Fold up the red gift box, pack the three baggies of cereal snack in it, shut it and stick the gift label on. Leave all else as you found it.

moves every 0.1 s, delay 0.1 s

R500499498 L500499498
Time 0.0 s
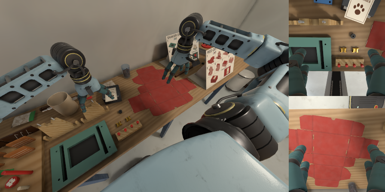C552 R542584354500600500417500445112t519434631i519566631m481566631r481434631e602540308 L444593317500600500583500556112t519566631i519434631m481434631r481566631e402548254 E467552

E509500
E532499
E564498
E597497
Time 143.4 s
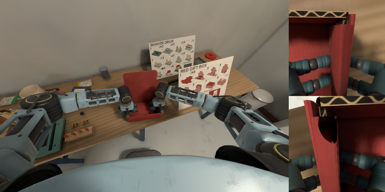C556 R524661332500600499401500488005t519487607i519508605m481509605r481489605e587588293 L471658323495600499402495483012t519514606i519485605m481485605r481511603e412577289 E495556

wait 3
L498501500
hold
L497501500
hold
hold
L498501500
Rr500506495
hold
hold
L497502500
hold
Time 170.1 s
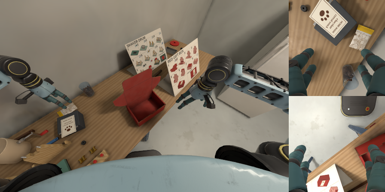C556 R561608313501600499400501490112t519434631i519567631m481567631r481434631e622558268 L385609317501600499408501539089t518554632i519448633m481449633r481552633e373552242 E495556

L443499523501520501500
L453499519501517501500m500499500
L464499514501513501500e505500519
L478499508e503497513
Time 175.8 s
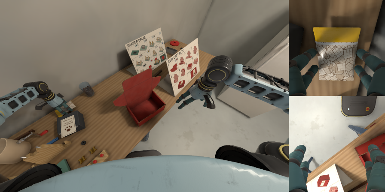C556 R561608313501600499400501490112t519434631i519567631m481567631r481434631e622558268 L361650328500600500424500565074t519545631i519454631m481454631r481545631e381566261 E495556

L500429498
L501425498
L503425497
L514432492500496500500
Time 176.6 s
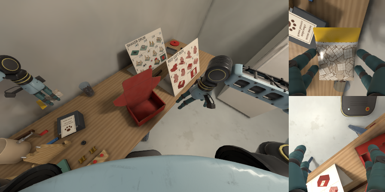C556 R561608313501600499400501490112t519434631i519567631m481567631r481434631e622558268 L370612324499600501418499557074t519545631i519454631m481454631r481545631e375553248 E495556

L568494468499477499500
L569497468499476499500
L570497468499476499500
L570497468500475499500
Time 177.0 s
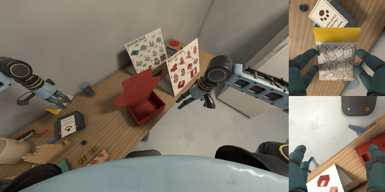C556 R561608313501600499400501490112t519434631i519567631m481567631r481434631e622558268 L391609315499600501406499534074t519545631i519454631m481454631r481545631e373552240 E495556

L570497468500476498500
L569498469500476498500
L567498470499477498500e501501513
L557498474499480499500e501501516
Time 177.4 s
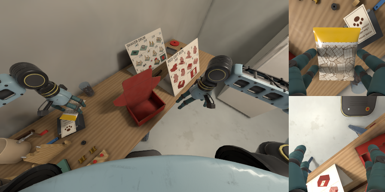C556 R561608313501600499400501490112t519434631i519567631m481567631r481434631e622558268 L413609305499600501400499508074t519545631i519454631m481454631r481545631e373551239 E495556

L544498479499485499500e502500515
L528499486499490499500
hold
L506499496500498499500
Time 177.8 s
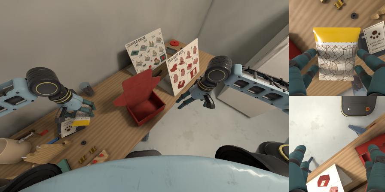C556 R561609313501600499400501490112t519434631i519567631m481567631r481434631e622558268 L426609299499600500400499492074t519545631i519454631m481454631r481545631e373552244 E495556

hold
hold
hold
hold
B496504505
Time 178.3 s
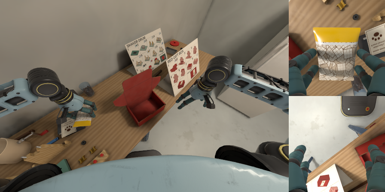C556 R561609313501600499400501490112t519434631i519567631m481567631r481434631e622558268 L427608299500600501400500491074t519545631i519454631m481454631r481545631e374552244 E495556

L500500499 B490511513
B482518522
B474525531
B467532539
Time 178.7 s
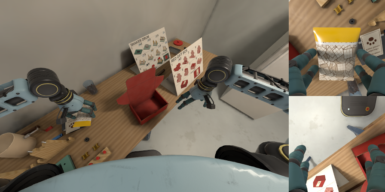C556 R561609312500600499400500490112t519434631i519567631m481567631r481434631e621558266 L426608298499600500400499491074t519545631i519454631m481454631r481545631e372552242 E495556

B462538545
B458541550
B455543554
B454545556
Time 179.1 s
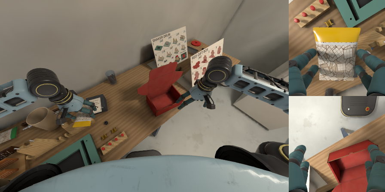C556 R561608313501600499400501490112t519434631i519567631m481567631r481434631e622558267 L427609298500600500400500491074t519545631i519454631m481454631r481545631e374552243 E495556

B453546556
B453545555
B455543553
B459540550
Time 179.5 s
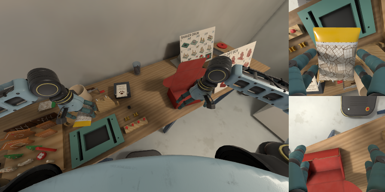C556 R561608313501600499400501490112t519434631i519567631m481567631r481434631e623558268 L427609299500600500400500491074t519545631i519454631m481454631r481545631e374552243 E495556

B464535544
B470530537
B476524529
B483517520
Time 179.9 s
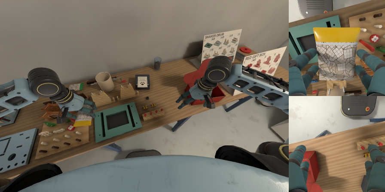C556 R562608314501600499400501490112t519434631i519567631m481567631r481434631e623558269 L427609300500600501400500491074t519545631i519454631m481454631r481545631e375552245 E495556

B491509511
B498505505
B501507506
B501515513
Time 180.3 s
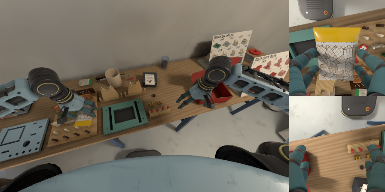C556 R562608314501600499400501490112t519434631i519567631m481567631r481434631e623558269 L427609300500600501400500491074t519545631i519454631m481454631r481545631e374552246 E495556

B501525521
B502534528
B502541535
B501548541
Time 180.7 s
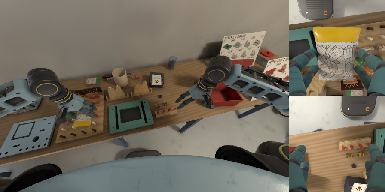C556 R560609313500600499400500490112t519434631i519567631m481567631r481434631e620558268 L426608299499600500400500491074t519545631i519454631m481454631r481545631e372552243 E495556

B501553545
B501557548
B501560552
B501563554
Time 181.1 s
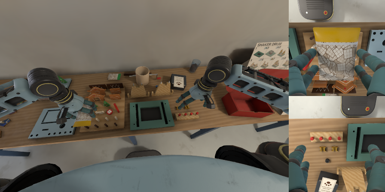C556 R561609313501600499400501490112t519434631i519567631m481567631r481434631e622558268 L427608299500600500400500491074t519545631i519454631m481454631r481545631e373552243 E495556

B501564555
B501564554
B501562553
B501559551
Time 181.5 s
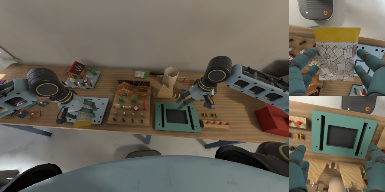C556 R561609313501600499400501490112t519434631i519567631m481567631r481434631e623558268 L427609299500600500400500491074t519545631i519454631m481454631r481545631e374552243 E495556

B501555547
B502550542
B502544537
B501537532
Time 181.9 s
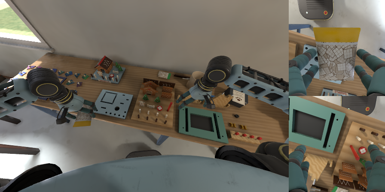C556 R561608313501600499400501490112t519434631i519567631m481567631r481434631e623558268 L427609299500600501400500491074t519545631i519454631m481454631r481545631e374552244 E495556

B501529525
B501520517
B501511510
B502504506
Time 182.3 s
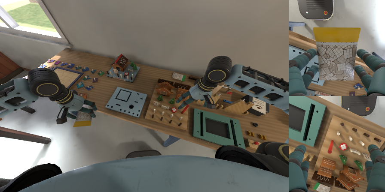C556 R562608313501600499400501490112t519434631i519567631m481567631r481434631e624558268 L428609299500600501400500491074t519545631i519454631m481454631r481545631e375552244 E495556

B509501511
B520502524
B531504539
B540506551
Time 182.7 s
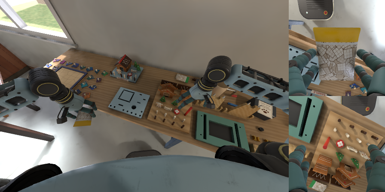C556 R561608314500600500400500490112t519434631i519567631m481567631r481434631e621558270 L426608300500600501400500491074t519545631i519454631m481454631r481545631e372552246 E495556

B547508560
B551509565
B551509566
B549509563
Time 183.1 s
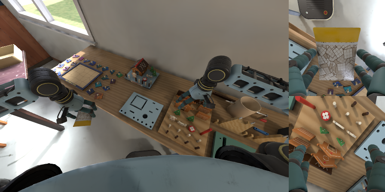C556 R561609313501600499400501490112t519434631i519567631m481567631r481434631e622558268 L427609299500600500400500491074t519545631i519454631m481454631r481545631e373552244 E495556

B544508557
B537506548
B527504536
B516502521
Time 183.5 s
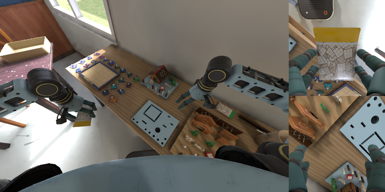C556 R561609312501600499400501490112t519434631i519567631m481567631r481434631e623558267 L427609298500600500400500491074t519545631i519454631m481454631r481545631e374552242 E495556

hold
hold
hold
hold
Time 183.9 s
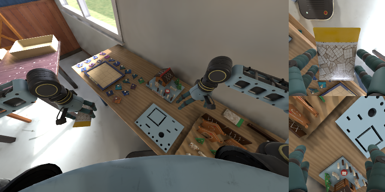C556 R561608312501600499400501490112t519434631i519567631m481567631r481434631e623558267 L427608298500600501400500491074t519545631i519454631m481454631r481545631e374552243 E495556

hold
hold
hold
hold
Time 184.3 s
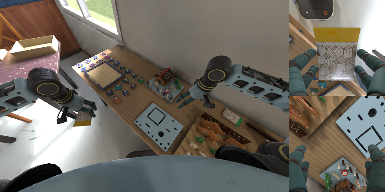C556 R561609313501600499400501490112t519434631i519567631m481567631r481434631e622558268 L427609299500600500400500491074t519545631i519454631m481454631r481545631e374552244 E495556

R510499497500498500500t500502500i500497500m500497500r500502500
R520499498500496500500t500505500i500495500m500495500r500505500
R536500499500493500500i500495500m500495500
R549500499500491500500t500504500i500496500m500496500r500504500
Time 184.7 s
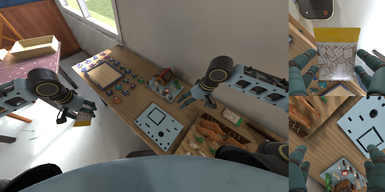C556 R564609313501600499401501489111t519436631i519564631m481564631r481436631e623557266 L427609299500600501400500491074t519545631i519454631m481454631r481545631e374552244 E495556

R560499498501489500500t500504500i500496500m500496500r500504500
R566499496501488500500t500501500i500499500m500499500r500501500
R568499496501488500500t500504500i500494501m500494501r500506501
R569499497500487500500t500502500i500498500m500498500r500502500
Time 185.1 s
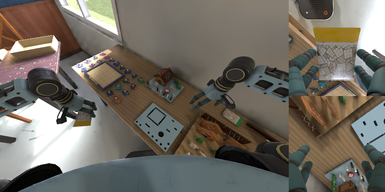C556 R580609313500600499403500478102t519441631i519559631m481559632r481441632e627547253 L427609299500600500400500491074t519545631i519454631m481454631r481545631e373552244 E495556

R569499497500487499500t500503501i500495501m500496501r500504501
R569499497500487499500t500499499i500502499m500502499r500498499
R569499497501487499500t500503501i500496501m500496501r500504501e497487479
R570499497501487499500t500507500i500491501m500490501r500509501e498493484
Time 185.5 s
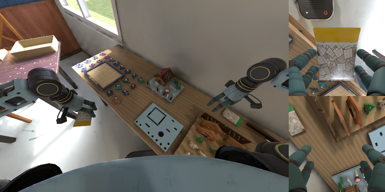C556 R602609313500600499407500464096t519444632i519556632m481556632r481444632e627539242 L427609299500600500400500491074t519545631i519454631m481454631r481545631e373552244 E495556

R569498497501487499500t500499499i500501499m500501499r500499499
R569499497500487499500t500496499
R569499497500487499500
R568500497500487499500
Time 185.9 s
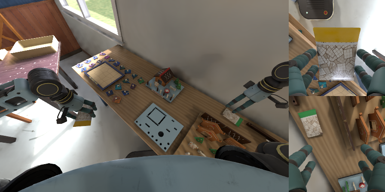C556 R624609312500600500413500451093t519445631i519554632m481554632r481446632e626537237 L427609299500600500400500491074t519545631i519454631m481454631r481545631e373552244 E495556

R567499497500487500500
R563499497501488499500
R553499497501490499500
R540500498501492499500
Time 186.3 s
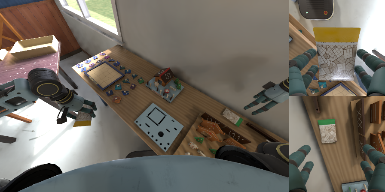C556 R646608312499600500420499440098t519443631i519557631m481557631r481443631e626539239 L427609299500600500400500491074t519545631i519454631m481454631r481545631e373552244 E495556

R524500498500495499500
R511500499
hold
L499500499
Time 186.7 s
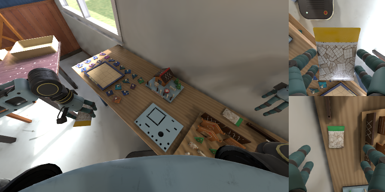C556 R656609311499600500425500434098t519443631i519557631m481557631r481443631e626540242 L427609299500600500400500491074t519545631i519454631m481454631r481545631e373552244 E495556

hold
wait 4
R498498499
hold
hold
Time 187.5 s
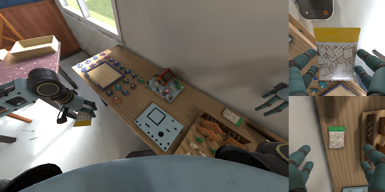C556 R656609311500600500425500434098t519443631i519557631m481557631r481443631e627540242 L427609299500600500400500491074t519545631i519454631m481454631r481545631e373552244 E495556

R499499499
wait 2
R498508502t500503501i500495501m500496501r500504501
R496518505t500507501i500489502m500490502r500510502
R493534508500501500500t500502501i500496501m500497501r500503501
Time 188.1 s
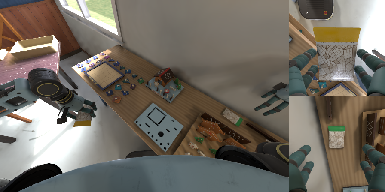C556 R656610312500600500425500434094t519444632i519555631m481555631r481445631e627541242 L427609299500600500400500491074t519545631i519454631m481454631r481545631e373552244 E495556

R492548509t500504501i500493501m500493501r500507501
R494558507t500498499i500505499m500504499r500496499
R496564504
R498567501
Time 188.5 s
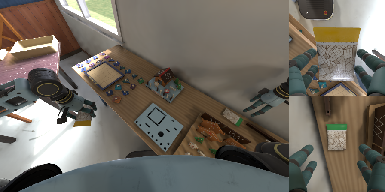C556 R654625315500600500424500435088t519447632i519551632m481552632r481449632e627544247 L427609299500600500400500491074t519545631i519454631m481454631r481545631e373552244 E495556

R498568499
R499565498
R499559498
R499549498
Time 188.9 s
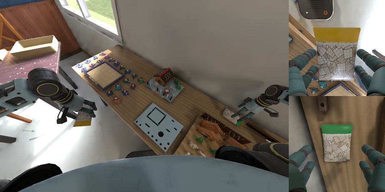C556 R654646315499600500424499435093t519445631i519555631m481555631r481445631e626552254 L427609299500600500400500491074t519545631i519454631m481454631r481545631e373552244 E495556

R499538499
R499523499
hold
hold
